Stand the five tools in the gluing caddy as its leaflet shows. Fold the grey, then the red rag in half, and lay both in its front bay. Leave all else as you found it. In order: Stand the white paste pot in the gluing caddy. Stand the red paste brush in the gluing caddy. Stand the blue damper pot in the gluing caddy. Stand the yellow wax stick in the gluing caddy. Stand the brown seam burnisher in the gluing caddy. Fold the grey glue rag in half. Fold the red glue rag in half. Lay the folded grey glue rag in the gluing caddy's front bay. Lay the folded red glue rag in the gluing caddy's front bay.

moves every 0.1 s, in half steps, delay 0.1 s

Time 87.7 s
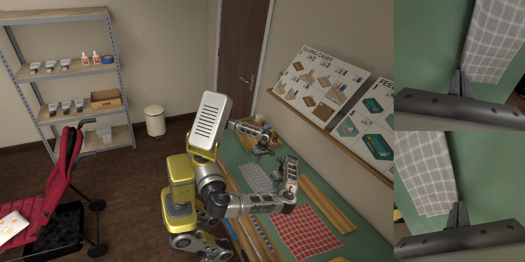C536 R617766476483598505593515533002e598708407 L600767525486599495407485467002e544710562

R500500500
R500498500500500500505 L500498500500500500505
R504482500 L504482500
R509458499500500500503 L510458498500500500503
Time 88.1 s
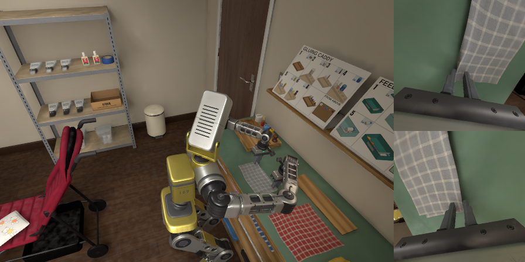C536 R617766476483598504593515533018e598708407 L600767525486599495407485467018e544710562

R518454477501500498500 L518452477496498498500
R525464446 L525464447493498495500
R529478421502500496500e505484426 L528478423491498492500
R532486409502500496504e501482416 L529486410487498490504
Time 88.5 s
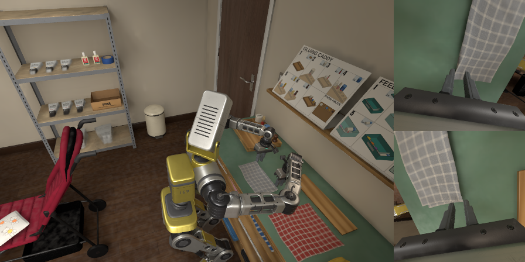C536 R621758471483598505593514533021e599704403 L603758520488599492407486467021e547707560

R532490405502500496500 L531490407487498490500e535500465
R533492403502500496500 L532490405487498490500
R531492402502500496500 L532488405487498490500
R531494402500500496503 L532492405487500490503
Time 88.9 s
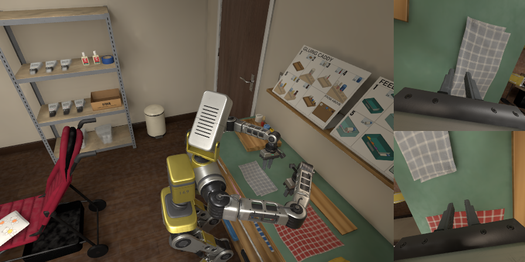C536 R628755450487599506594510533025e598701384 L610755500495598483406490467025e555708552

R532494405500500496500 L532492405487500490500
R532492405502500496500 L531490407487498490500
R531492402502500496500 L531490407487498490500e527500451
R531492402502500496503 L532490405487500490503e527498446
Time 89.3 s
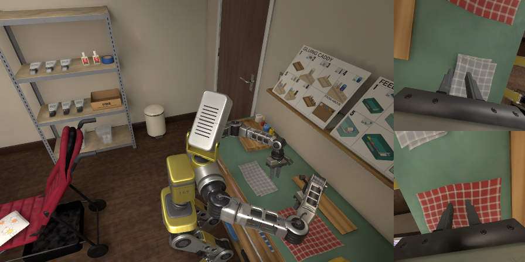C536 R633754432490599507594508533028e594701369 L616754482501597475406492467028e562709541

R533492403502502496500 L532490405487500490500e523500445
R533492403500502496500 L532490405487500490500
R532490405501500494500 L531492407487498490500
R532492405502500494503 L529492406485498489503
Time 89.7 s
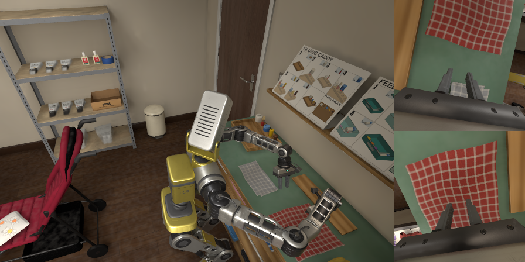C536 R641752408493599509594504533031e589700358 L623751459509593464406496467031e567709528

R529494412502500496500 L528490414487500490500
R524494423e485490479 L526490424489500491500
R517496451499500497500 L517494451
R507498479 L506498481
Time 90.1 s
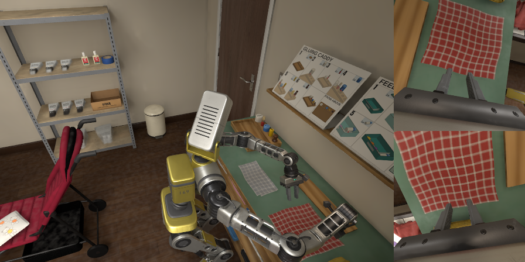C536 R646751391496599510594501533034e585699352 L629750442514589457406499467034e571710515

L501498498498500499500
hold
L500502500
R497518501 L498518499504500502500
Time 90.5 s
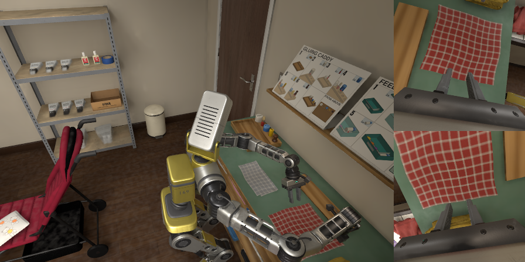C536 R648750386497599510594500533034e584699351 L630749437516588455406500467034e571710513

R495540502 L496542498509502504500
R493556501 L495558496511502505500
R493560501 L495562496512500503500e502512475
R496556500 L496558498510500502500e499510482
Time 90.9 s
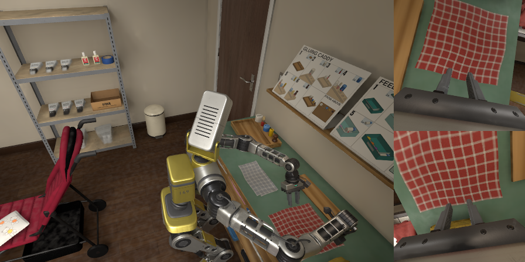C536 R647756387497600509594500533034e583702351 L630755437514590458405500468034e571712510

R498548499 L498550499
R500534500 L500534500
R500518500 L500518500
R500508500 L498508499
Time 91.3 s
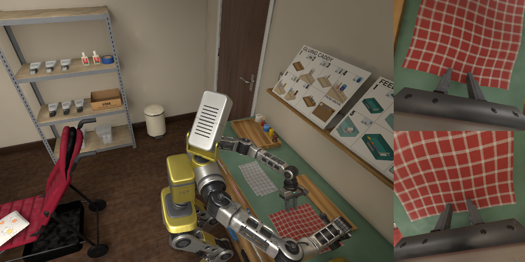C536 R646768387496599509594500533034e583705351 L629767437512592463405500468034e570715507

R500506500500500500490 L500506500500500500490
hold
R498506499500500500490 L498506499500500500490
R496506498500500500490 L496506498
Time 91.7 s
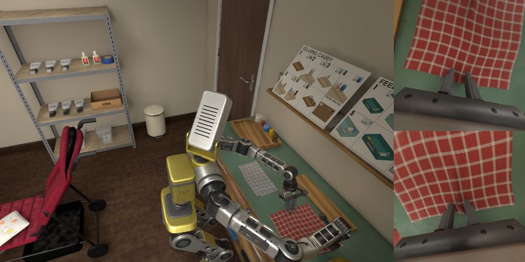C536 R646768387497600509594500533024e583706351 L629768437513592463405500468024e570716507

R494506498500500500494 L494506498501500503492
R490506498 L490504498
R488506497499500502494 L488504497500500500495
R487504495 L488502497500500500500
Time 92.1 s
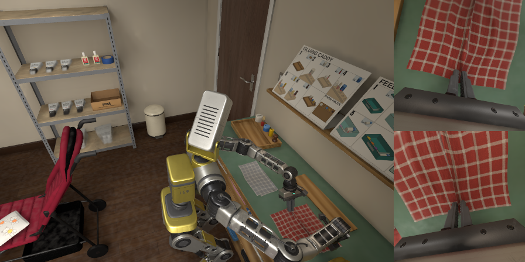C536 R646768386498600509594499533007e582706350 L628768436513592463405500468007e570716507

R487502495 L491500496
R489500495501502503495 L493498497
R493498497 L494498498
R497498497500500500500
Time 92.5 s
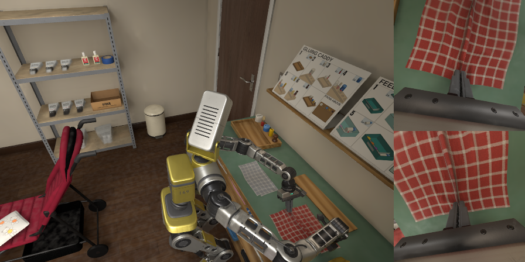C536 R643768386497600509595500532002e581705348 L626768435513592463405500468002e570716509

hold
R500500500
hold
L498498499
R499478502 L497478501
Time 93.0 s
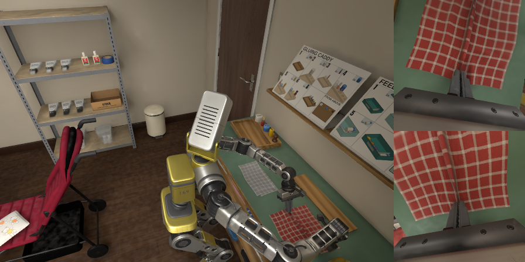C536 R643768385497599509595500532002e581705348 L626767435513592463405500468002e570716509

R498446504 L498448504
R498420506 L498422506
R496410505 L499408506
R495406507e502464501 L498404510502500501500e504472502
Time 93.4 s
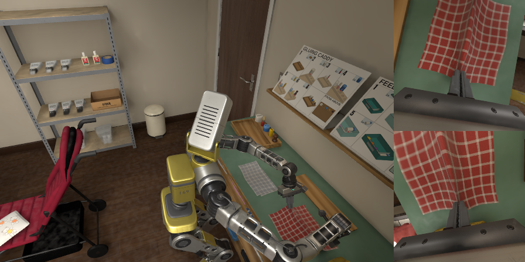C536 R643758386497600509595500532002e580702347 L625758436513592463405500468002e571712510

R493406512500502500500 L495406513502502501500e505442509
R486410529500504500500 L488412528504504502500e501438524
R474416546500504500500e503482508 L485416546506504502500e497448533
R464432563499506502500e511480515 L477434564505506504500
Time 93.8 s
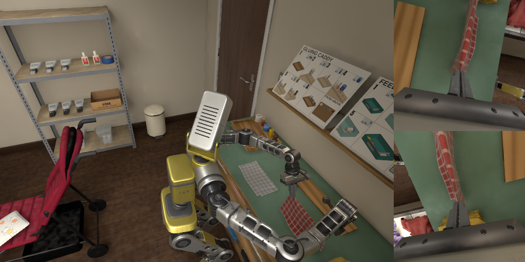C536 R641738389497599510595499531002e581695348 L624737439512593464405501469002e572700513

R457450575499508502500e514478519 L472450577507508503500
R453468584500510500500 L468470586507510503500
R450488587502510501500 L466488590509510504500
R448498591502510501500 L465498592509510504500
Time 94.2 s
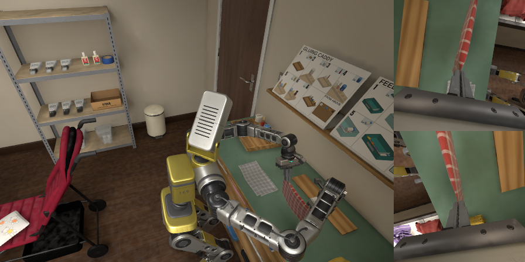C536 R633727403498600509596500526002e583691351 L619726453509594468404500473002e569695525

R448500591500510500500 L465502592510510502500
R448500591500508500500e523486538 L465502594510510502500
R448500591501510503500 L465500592510510502500
R448500591501510503500 L465500592510510502500
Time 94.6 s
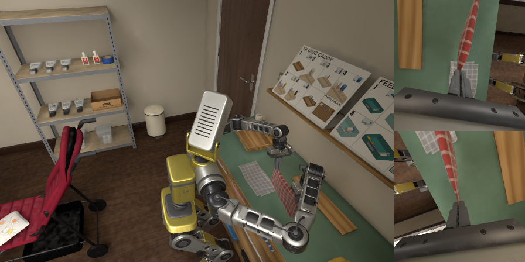C536 R621726425499600509598499519002e588689358 L611725476505597475402500481002e563696541

R448500591502510501500 L465502592510510502500
R449500589500510500500 L465502594510510502500
R449500589500510500500 L465502592510510502500e454498552
R448500591500510500500 L467502593510510502500e448486552
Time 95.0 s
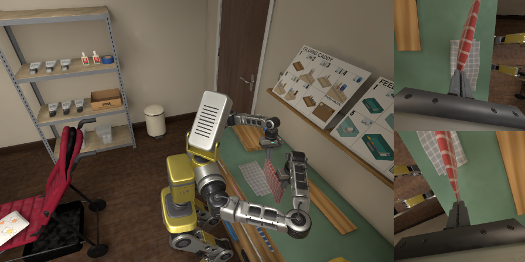C536 R611726442499600510599500512002e594687371 L604726493503598480401500488002e554697554

R446500590502510501500e515482576 L467500593510510502500e441478551
R449498589502510501500e510480578 L465500592510510502500e441486547
R449498589501510498500 L465500592511510500500e443498541
R448502591500510500500 L465502592511510500500e443500537
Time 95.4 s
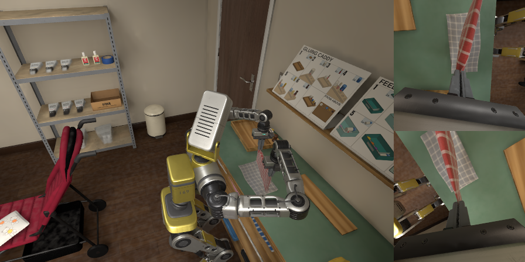C536 R598726464499600510600500504002e597684388 L596726516500599488400500496002e542694565

R448500591500510500500 L466500594509510499500
R449500589502510501500 L465500592509510499500
R450498587503510499500 L466502590510508502500
R457500575500508500500 L472502577508508501500
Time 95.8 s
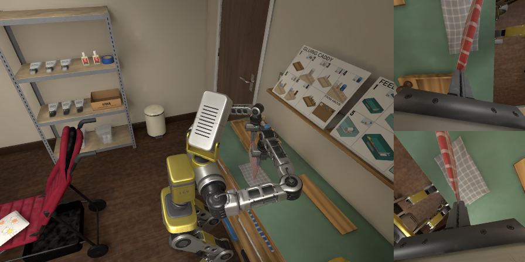C536 R588726481500600509600500498002e597681408 L589726534500600494400501503002e529695572

R467500558500506500500 L479500559506506501500
R482500532 L487500536504504500500
R493498510
R500500500 L499500502503500499500
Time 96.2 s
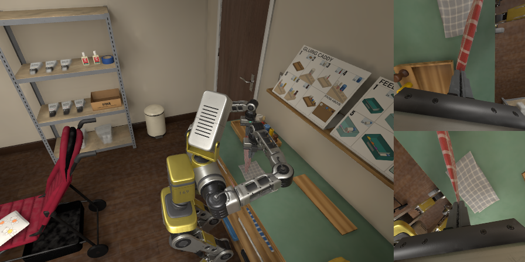C536 R579726497501600510600500492002e593680421 L584726549500600499400500508002e521695575

hold
hold
hold
hold
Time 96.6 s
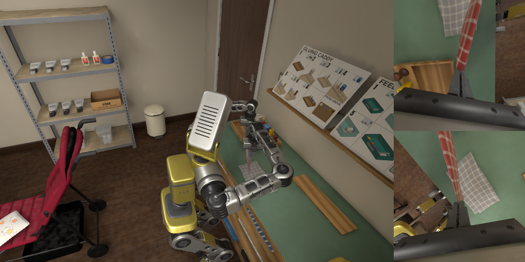C536 R579726497501599510600500492002e593680421 L584726549500600500400500508002e521695576

B500500506
B500500520
B500500536
R499500502 L498500504 B500500550
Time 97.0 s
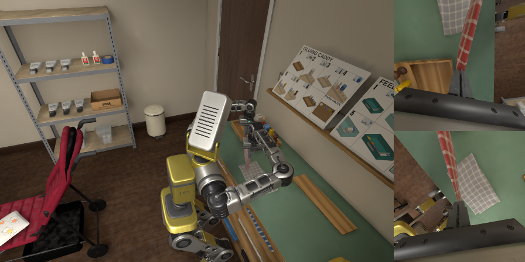C536 R578726499500599510600500495002e594680423 L581726551500600500400500505002e518695576

B500500561
R497500501 L497500501 B500500568
B500500570
B500500567
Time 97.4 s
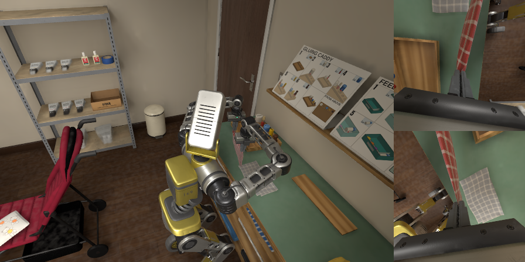C536 R568726512499600510599500512002e596680440 L562726564500600500401500488002e495695577

B500500559
B500500549
B500500535
R503500499 L502500501 B500500519
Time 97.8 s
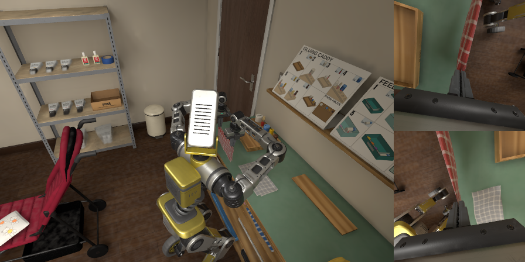C536 R556726522497600509596500528002e596680458 L541726573500600500404500472002e471695574

hold
R503500497 L503500499
hold
hold
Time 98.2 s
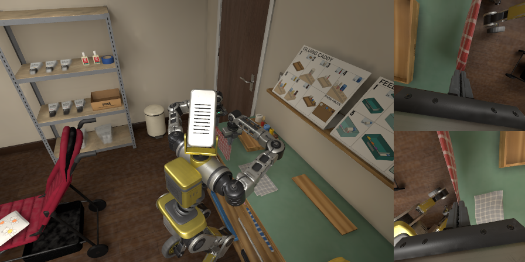C536 R553726525497599509594500533002e596680461 L535726575500600500406500467002e467695573

hold
R500500500 L500500500
hold
hold
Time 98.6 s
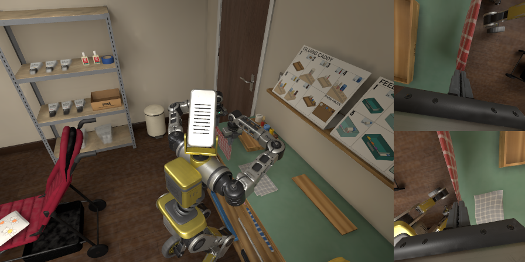C536 R553726525497599509594500533002e596680461 L535726575500600500406500467002e467695573

hold
hold
hold
hold
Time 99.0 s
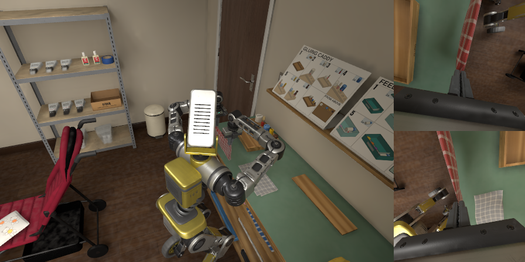C536 R553726525497600509594500533002e596680461 L535726575500600500406500467002e467695573

hold
hold
hold
R489526500 L487526499
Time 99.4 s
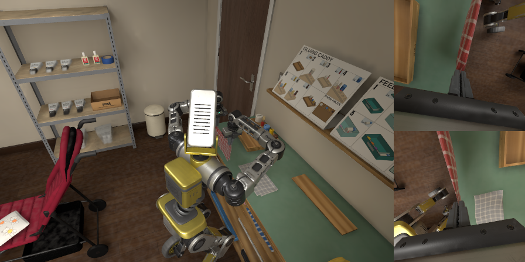C536 R553726525497600509594500533002e596680461 L535726575500600500406500467002e467695573

R481552498 L480550500
R500562504499498502500 L499562506499498502500
R529560513 L528558512
R553550518498500504500 L550550519498500504500
